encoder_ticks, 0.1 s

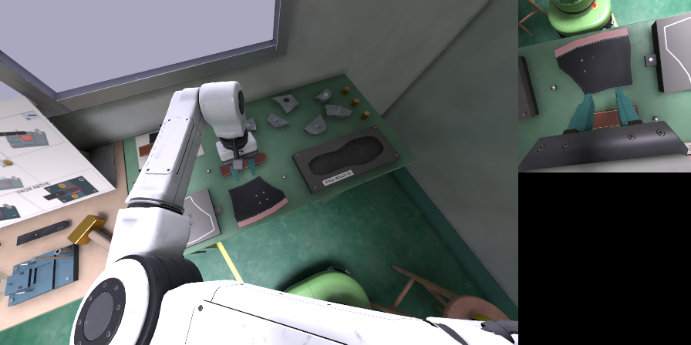R joints -69 69 97 94 -76 -101 -27, 701 138 73, -29 0 -96, 0 100 0, 40. Torso joints 455. Base. Head -22 67. Camera 496 173 552, 36 -15 -92, -38 -93 0
1258,2835,3146,3116,1181,904,1746,40,455,0,0,2048,1797,2810

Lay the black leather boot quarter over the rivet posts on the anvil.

1276,2844,3180,3093,1163,939,1732,40,455,0,0,2048,1798,2809
